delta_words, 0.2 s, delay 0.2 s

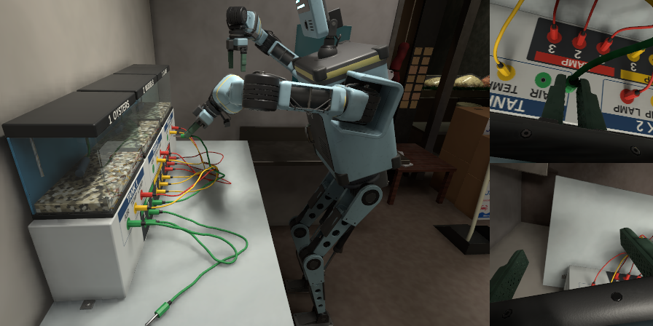R -32 168 1377, 1 100 0, 48 -1 -88, 110. L -208 380 1063, -69 72 -6, 8 -1 -100, 15. Base. Camera 545, 1 42 91, 100 -3 0

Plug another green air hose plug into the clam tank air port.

R right 0 L left 20 down 21 away 38 tipleft 1 close 14 B500500500
